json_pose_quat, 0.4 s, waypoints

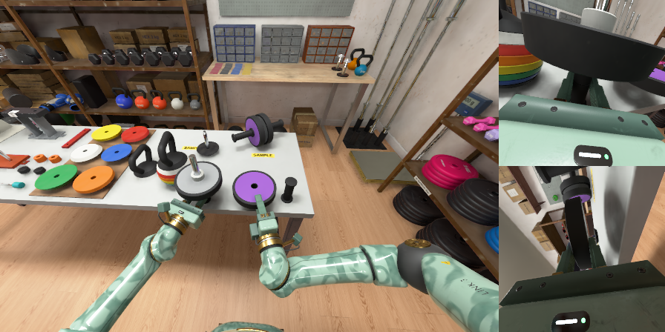R 455 -2 67, 97 26 0, 0 -1 -100, 26. L 496 194 52, 94 -33 1, -33 -94 -1, 29. Base. Head 4 45. Camera 137 5 546, 71 5 -71, 7 -100 0
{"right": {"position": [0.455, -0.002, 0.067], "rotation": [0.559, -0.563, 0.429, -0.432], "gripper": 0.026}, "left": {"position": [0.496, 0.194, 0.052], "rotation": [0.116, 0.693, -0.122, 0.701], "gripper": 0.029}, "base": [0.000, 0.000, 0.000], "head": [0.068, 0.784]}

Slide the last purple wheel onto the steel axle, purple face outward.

{"right": {"position": [0.464, 0.024, 0.217], "rotation": [0.620, -0.620, 0.338, -0.343], "gripper": 0.000}, "left": {"position": [0.496, 0.194, 0.049], "rotation": [0.116, 0.696, -0.122, 0.698], "gripper": 0.001}}
